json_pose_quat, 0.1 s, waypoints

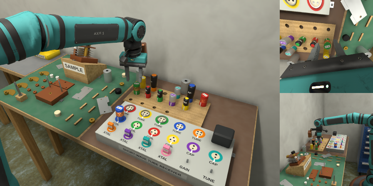R 693 72 118, 0 0 -100, -58 82 0, 46. Camera 187 -498 598, 55 58 -59, 72 -69 -1
{"arm": {"position": [0.693, 0.072, 0.118], "rotation": [0.001, 0.303, -0.953, 0.001], "gripper": 0.046}}

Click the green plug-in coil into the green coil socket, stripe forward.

{"arm": {"position": [0.717, 0.086, 0.105], "rotation": [-0.001, 0.303, -0.953, 0.000]}}
